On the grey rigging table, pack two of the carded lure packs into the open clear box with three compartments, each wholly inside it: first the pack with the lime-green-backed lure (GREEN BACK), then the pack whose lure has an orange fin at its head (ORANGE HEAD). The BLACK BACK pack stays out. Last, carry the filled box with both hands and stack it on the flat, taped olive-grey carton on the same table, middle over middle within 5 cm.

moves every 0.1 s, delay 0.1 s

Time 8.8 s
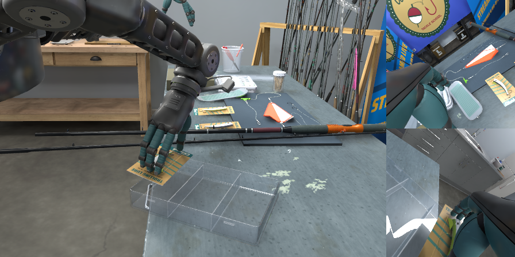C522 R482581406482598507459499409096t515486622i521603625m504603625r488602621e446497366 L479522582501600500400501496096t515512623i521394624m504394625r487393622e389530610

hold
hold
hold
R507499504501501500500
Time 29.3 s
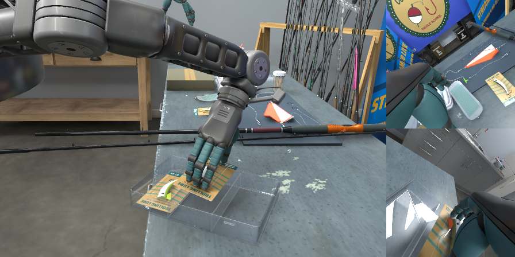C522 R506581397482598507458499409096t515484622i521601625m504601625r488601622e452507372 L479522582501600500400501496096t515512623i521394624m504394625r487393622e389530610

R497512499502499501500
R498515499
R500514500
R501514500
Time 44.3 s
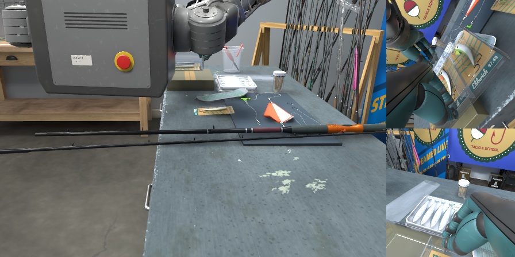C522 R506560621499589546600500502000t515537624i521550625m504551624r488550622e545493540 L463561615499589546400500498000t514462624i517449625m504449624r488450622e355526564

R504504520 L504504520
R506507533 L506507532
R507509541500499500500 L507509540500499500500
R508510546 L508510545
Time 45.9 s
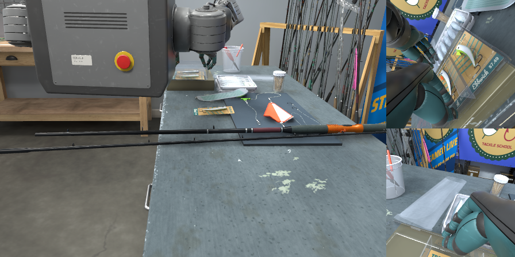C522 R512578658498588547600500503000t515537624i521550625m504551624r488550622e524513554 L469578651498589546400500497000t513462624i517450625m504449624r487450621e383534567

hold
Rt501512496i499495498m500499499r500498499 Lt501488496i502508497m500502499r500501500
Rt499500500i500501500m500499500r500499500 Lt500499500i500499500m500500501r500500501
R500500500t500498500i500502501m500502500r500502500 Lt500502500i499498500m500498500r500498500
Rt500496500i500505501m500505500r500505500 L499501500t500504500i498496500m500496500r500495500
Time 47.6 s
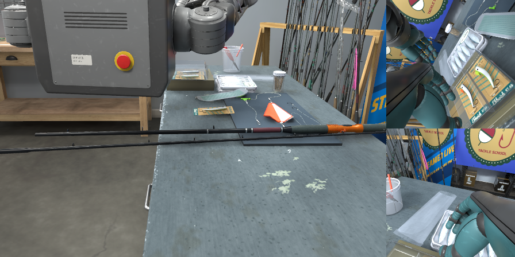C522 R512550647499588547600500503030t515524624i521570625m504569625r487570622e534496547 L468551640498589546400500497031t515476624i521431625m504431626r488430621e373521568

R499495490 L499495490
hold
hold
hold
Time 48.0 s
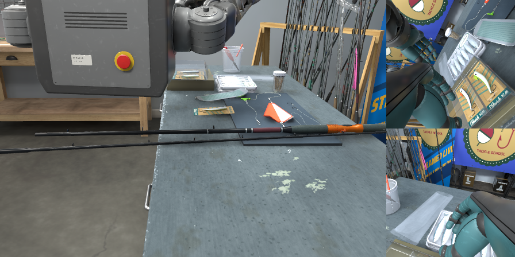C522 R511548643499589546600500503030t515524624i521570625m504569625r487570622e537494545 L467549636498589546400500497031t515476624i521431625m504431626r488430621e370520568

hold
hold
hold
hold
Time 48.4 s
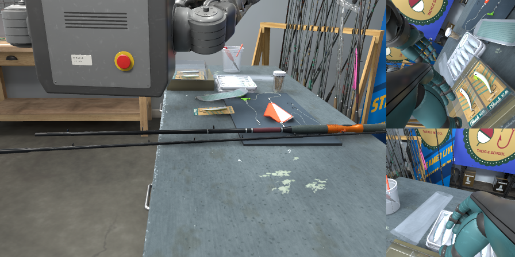C522 R511548643499589546600500503030t515524624i521570625m504569625r487570622e537494545 L467549636498589546400500497031t515476624i521431625m504431626r488430621e370520568

hold
hold
hold
hold
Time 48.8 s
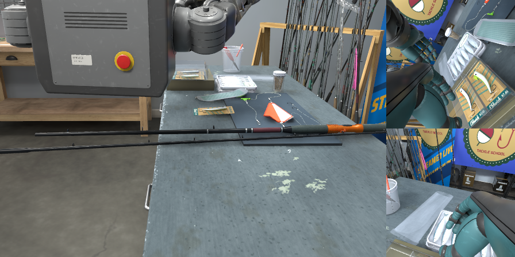C522 R511548643499589546600500503030t515524624i521570625m504569625r487570622e537494545 L467549636498589546400500497031t515476624i521431625m504431626r488430621e370520568

done
